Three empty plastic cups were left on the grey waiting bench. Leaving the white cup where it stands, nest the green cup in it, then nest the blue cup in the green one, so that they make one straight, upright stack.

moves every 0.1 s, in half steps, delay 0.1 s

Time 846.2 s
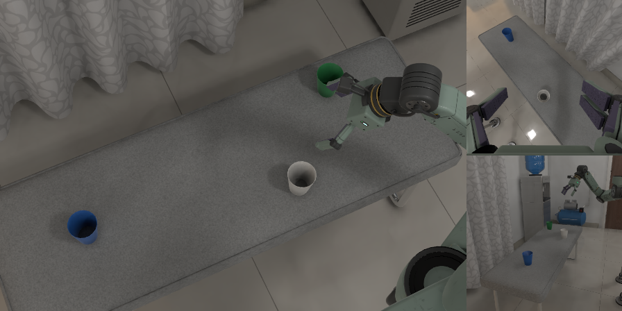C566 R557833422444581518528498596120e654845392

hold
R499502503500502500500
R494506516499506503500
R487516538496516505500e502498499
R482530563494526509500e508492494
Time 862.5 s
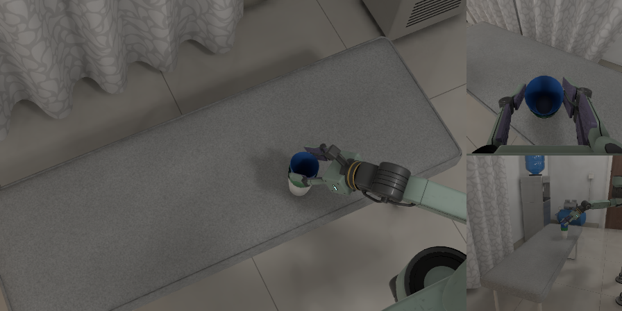C566 R553895424436563544556500583065e674856358

hold
hold
hold
hold
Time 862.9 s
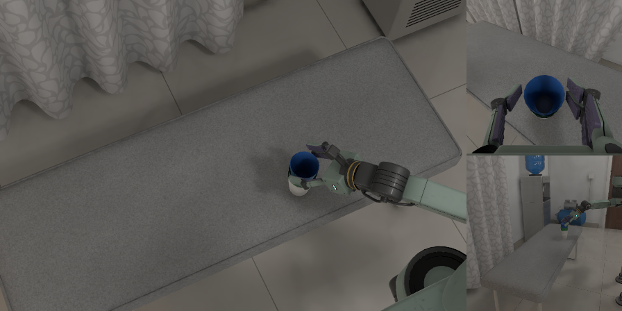C566 R553896424436564543556500583082e674855359

R500498500500500500524
R500484500
R500464500
R500442500
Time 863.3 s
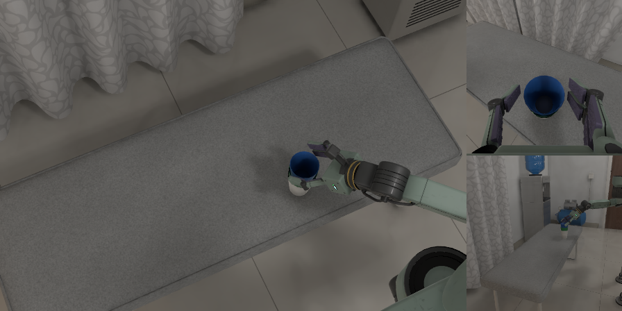C566 R553894424436564543556500583088e674855359

R500428500
R500422500
R500424500e506446520
R500436500
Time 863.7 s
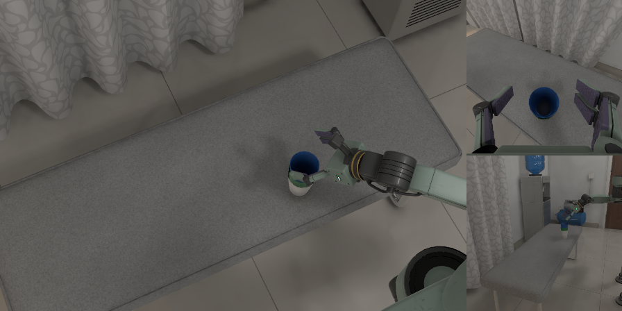C566 R553880424436564543556500583106e675847362

R500454500
R498476501
hold
hold
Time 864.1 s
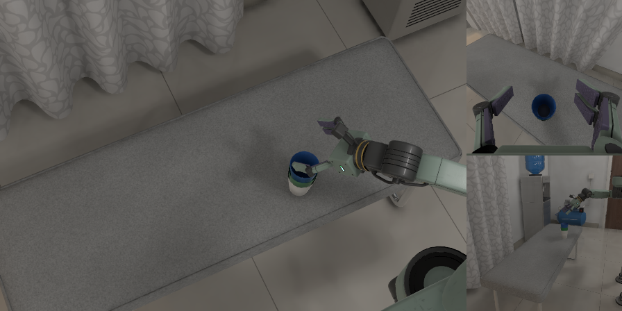C566 R553870424436564543556500583106e676839365

hold
hold
hold
hold
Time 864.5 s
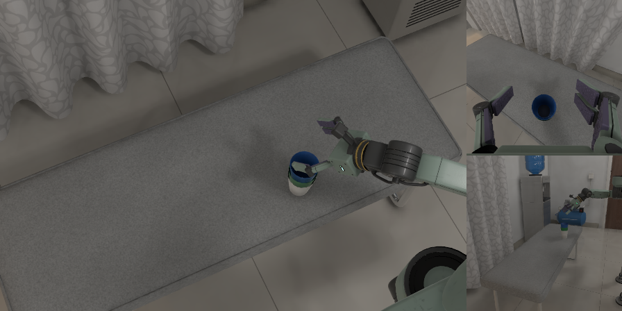C566 R553870424436564543556500583106e676839365

hold
hold
hold
hold
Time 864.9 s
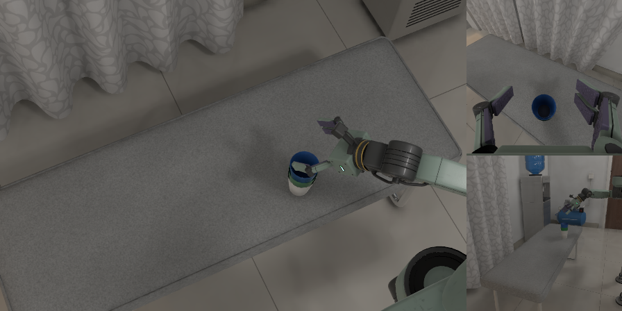C566 R553870424436564543556500583106e676839365

hold
hold
hold
hold
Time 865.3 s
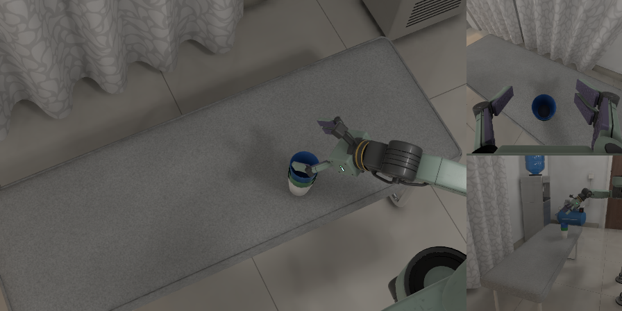C566 R553870424436564543556500583106e676839365

hold
hold
hold
hold
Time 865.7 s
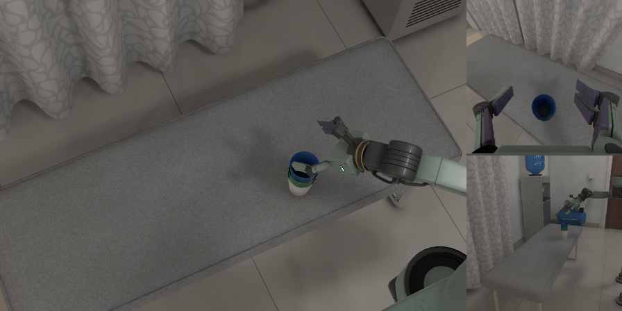C566 R553870424436564543556500583106e676839365

done
